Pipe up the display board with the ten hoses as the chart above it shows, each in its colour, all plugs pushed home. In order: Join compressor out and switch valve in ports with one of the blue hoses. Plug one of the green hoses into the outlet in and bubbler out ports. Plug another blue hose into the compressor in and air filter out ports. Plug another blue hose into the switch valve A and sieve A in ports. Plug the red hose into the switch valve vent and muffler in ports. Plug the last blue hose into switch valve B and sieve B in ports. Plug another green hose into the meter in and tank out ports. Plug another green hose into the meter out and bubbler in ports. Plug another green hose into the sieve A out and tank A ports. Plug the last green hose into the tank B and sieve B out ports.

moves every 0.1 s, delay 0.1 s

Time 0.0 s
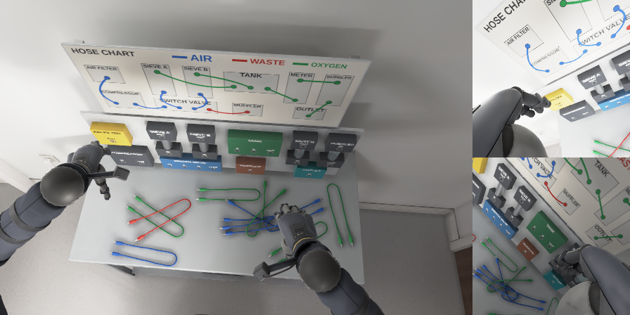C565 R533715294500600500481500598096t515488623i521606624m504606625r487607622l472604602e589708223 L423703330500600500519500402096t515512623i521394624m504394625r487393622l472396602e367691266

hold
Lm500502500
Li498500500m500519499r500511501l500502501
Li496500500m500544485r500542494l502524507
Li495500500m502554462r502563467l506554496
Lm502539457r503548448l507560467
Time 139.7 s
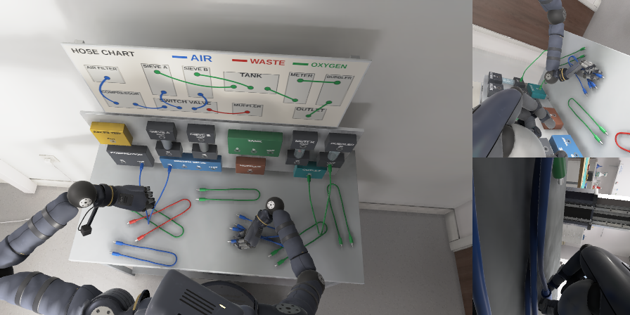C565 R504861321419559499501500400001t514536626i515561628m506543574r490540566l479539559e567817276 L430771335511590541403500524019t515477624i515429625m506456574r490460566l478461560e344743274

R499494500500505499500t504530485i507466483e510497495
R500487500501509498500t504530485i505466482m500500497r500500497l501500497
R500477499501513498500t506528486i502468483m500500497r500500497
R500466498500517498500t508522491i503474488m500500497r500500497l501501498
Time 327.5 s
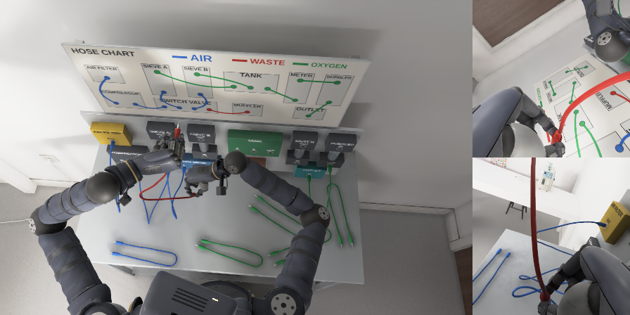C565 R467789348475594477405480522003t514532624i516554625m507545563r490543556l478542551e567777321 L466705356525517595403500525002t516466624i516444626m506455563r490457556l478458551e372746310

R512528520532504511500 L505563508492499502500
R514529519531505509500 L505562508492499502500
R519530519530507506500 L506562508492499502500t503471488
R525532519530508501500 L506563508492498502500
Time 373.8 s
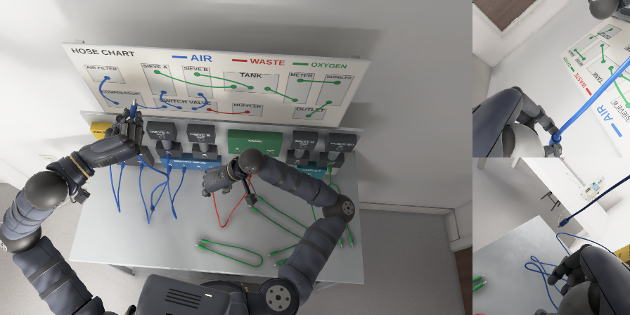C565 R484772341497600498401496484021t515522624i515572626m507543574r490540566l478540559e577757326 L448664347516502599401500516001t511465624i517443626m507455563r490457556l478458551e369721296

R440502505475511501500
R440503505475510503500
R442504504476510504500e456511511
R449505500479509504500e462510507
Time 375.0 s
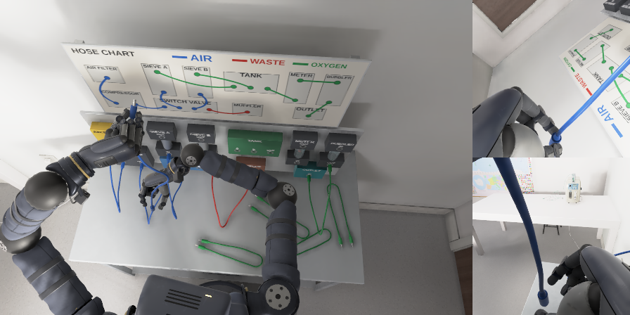C565 R436777332482576438402490516021t515522624i515572626m507543574r490540566l478540559e540769337 L448664347516502599401500516001t512465624i517443626m507455563r490457556l478458551e368721296

R500500499
hold
R500500500
hold
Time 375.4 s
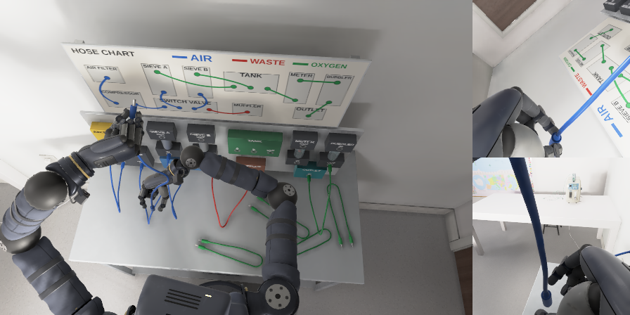C565 R435777332482576438402490516021t515522624i515572626m507543574r490540566l478540559e540769337 L448664347516502599401500516001t512465624i517443626m507455563r490457556l478458551e368721296

Lt502484495
hold
hold
hold
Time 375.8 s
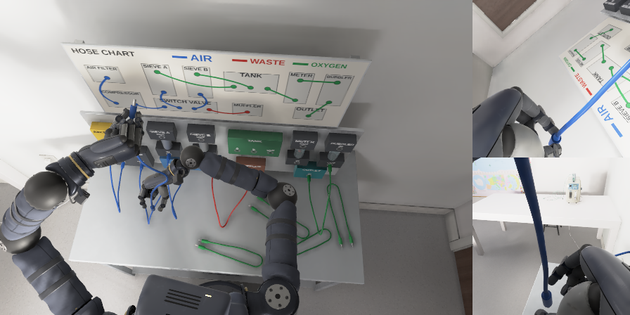C565 R435777332482576438402490516021t515522624i515572626m507543574r490540566l478540559e540769337 L448664347516502599401500516001t510465624i517443626m507455563r490457556l478458551e368721296

hold
hold
hold
hold
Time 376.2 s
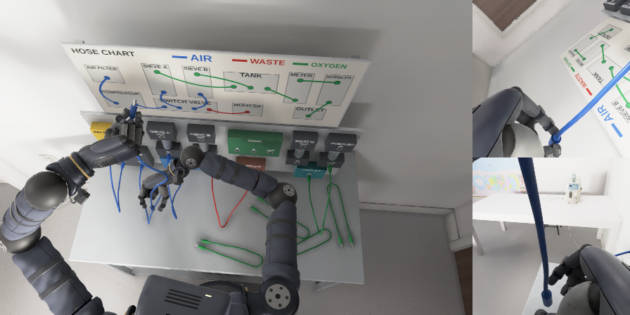C565 R435777332482576438402490516021t515522624i515572626m507543574r490540566l478540559e540769337 L448664347516502599401500516001t510465624i517443626m507455563r490457556l478458551e368721296

hold
hold
hold
hold
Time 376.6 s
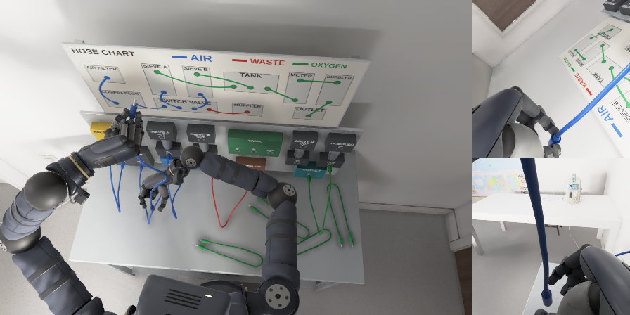C565 R435777332482576438402490516021t515522624i515572626m507543574r490540566l478540559e540769337 L448664347516502599401500516001t510465624i517443626m507455563r490457556l478458551e368721296

Lt505484495
hold
hold
hold
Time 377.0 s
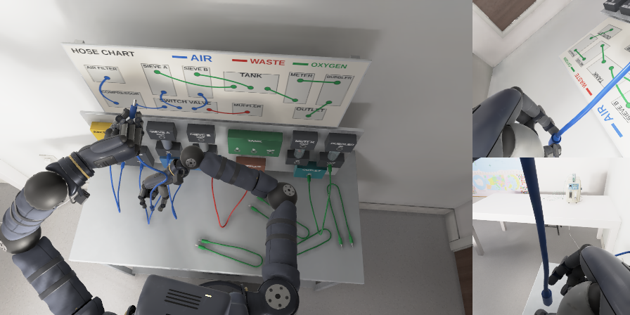C565 R435777332482576438402490516021t515522624i515572626m507543574r490540566l478540559e540769337 L448664347516502599401500516001t510465624i517443626m507455563r490457556l478458551e368721296

hold
hold
hold
hold
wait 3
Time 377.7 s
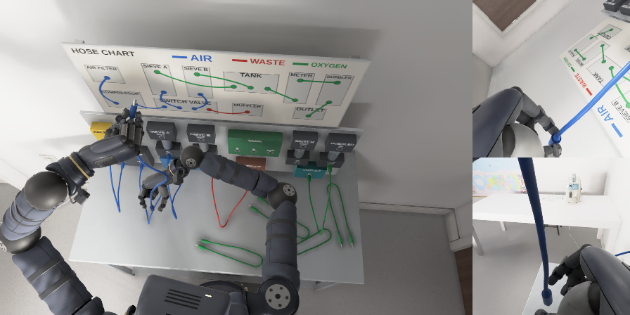C565 R435777332482576438402490516021t515522624i515572626m507543574r490540566l478540559e540769337 L448664347516502599401500516001t511465624i517443626m507455563r490457556l478458551e368721296

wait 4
R499500500501500502500t500502500i500497500
R499501500501500503500t500505500i500494500
R499501500i500494500
R500500500500500501500t500504500i500494500
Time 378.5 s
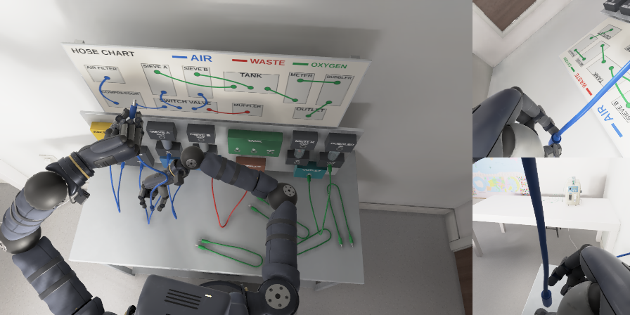C565 R435777332480576439402488516016t515525624i515568626m507543574r490540566l478540559e540770337 L448664347516502599401500516001t511465624i517443626m507455563r490457556l478458551e368721296

Rt500504500i500494500
Rt500504500i500494500
R500500500t500504500i501493500
Rt500504500i501493500
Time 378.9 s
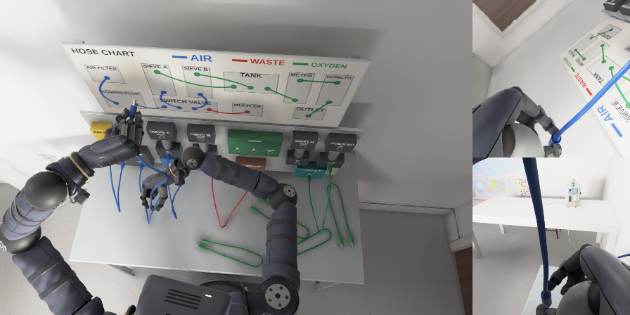C565 R435777332480576439402487516008t515529624i515561626m507543574r490540566l478540559e540770337 L448664347516502599401500516001t511465624i517443626m507455563r490457556l478458551e368721296

Rt500504500i501493500
Rt500501500i500496499
Rt501512496i502487494m500500498r500500498l501500499
Rt502523491i504477489m500500497r500500497l501500498
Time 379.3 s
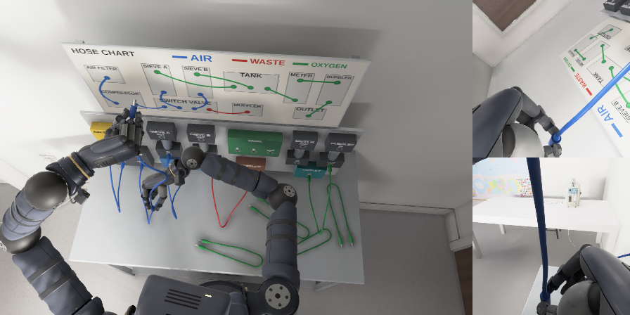C565 R435777332480576439402487516004t515531625i516556626m507543574r490540566l478540559e540770337 L448664347516502599401500516001t511465624i517443626m507455563r490457556l478458551e368721296

Rt504531486i506471484m500500497r500500497l501500497
Rt504530487i505472485m500500497r500500497
Ri505471484m500500497r500500497l500500498
Rm500500497r500500497l500500498
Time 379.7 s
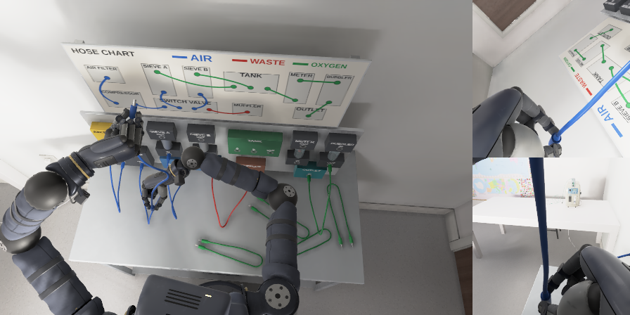C565 R435777332480576439402487516001t514533624i517555625m507543570r490540562l479540556e540770337 L448664347516502599401500516001t511465624i517443626m507455563r490457556l478458551e368721296

Rm500500497r500500497l500501498
hold
Ri506471485m500500497r500501497l500501498
hold
Rt505529487m500500497l500501498
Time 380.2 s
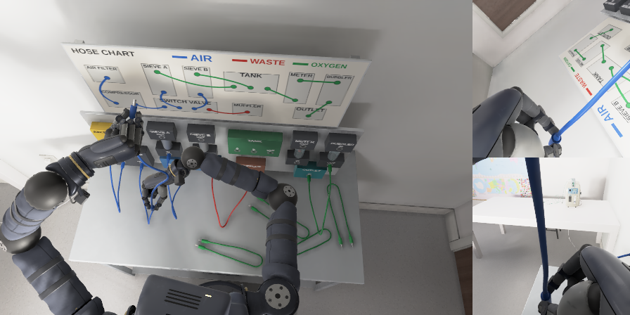C565 R435777332480576439402487516001t514533624i516555625m507543566r490541558l479541553e540770337 L448664347516502599401500516001t511465624i517443626m507455563r490457556l478458551e368721296

Rm500501498r499501499
hold
hold
Rm500501499r500501499l500500499
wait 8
L501507501499499501500
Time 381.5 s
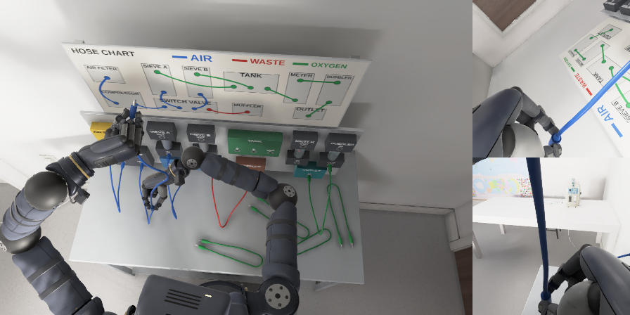C565 R435777332480576439402487516002t514534624i516556626m507545563r490542556l478542551e540770337 L448664347516502599401500516001t511465624i517443626m507455563r490457556l478458551e368721296

R500501500 L501516503
R502505503504500502500 L502530505497499501500
R505511507509500503500 L503541506495499502500
R510520512516500506500 L504552508494498503500
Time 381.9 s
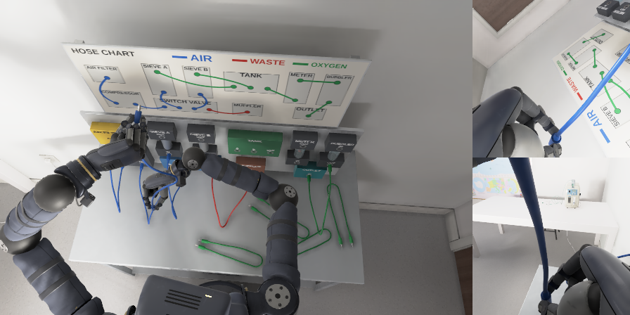C565 R436780333478580444402484515002t514534624i516556626m507545563r490542556l478542551e542771336 L449676349514506599401499514001t511465624i517443626m507455563r490457556l478458551e366727296

R514529516522501509500e526512491 L506560509493498504500t505480493i503519492
R519534520527501511500 L506563510493497504500t505477492i503522491
R524536523531502511500 L507563509492497503500t505475490i503525489
R528534524532502511500 L506562509492498503500t506473488i502527487
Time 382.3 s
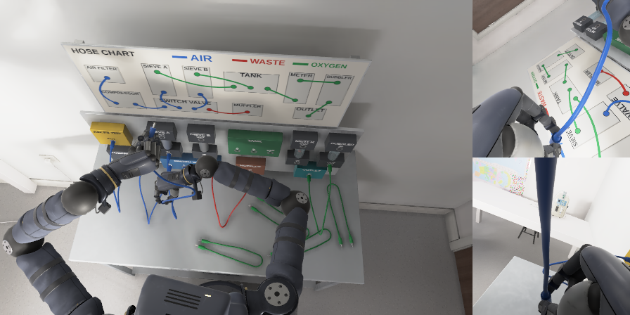C565 R442792342467590472406467508002t514534624i516556626m507545563r490542556l478542551e551776333 L451699353510516598401496511000t510464624i519443626m507455563r490457556l478458551e363736296

R530530524531503509500 L506562509493498503500t508471487i503531484
R534525524531505505500t506529488r500501500 L505563510493497503500t510470486i505533483
R538521523531508502500 L505563510492497504500
R542515522531510497500 L505563509492497504500i505532483
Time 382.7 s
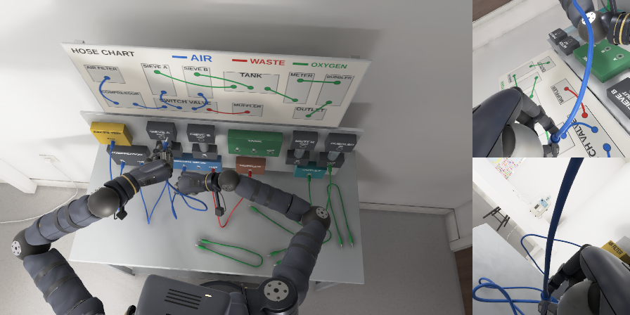C565 R455804354456588517410457495002t515533624i516556626m507545563r490543556l478542551e568783322 L453727357506527596401492508000t508463623i517443626m507455563r490457556l478458551e361749295

R544511519532512493500 L506562509492497503500
R544505515532513490500 L506561509493497503500
R543500512531514488500 L505561509493497503500
R543495509531514486500 L505561509493497502500t511477491i504526488m500500499
